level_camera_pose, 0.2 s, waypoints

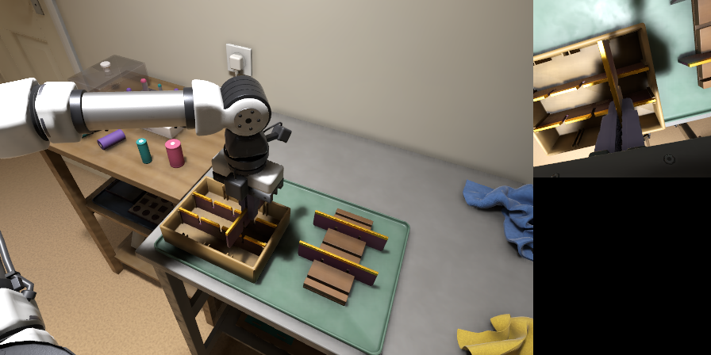R -26 469 392, 1 100 0, 87 -1 -49, 3. Camera 575, 1 70 72, 100 -1 0
R494617348501600500587499451003

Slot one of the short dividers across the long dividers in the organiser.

R493618349501600500589499455000
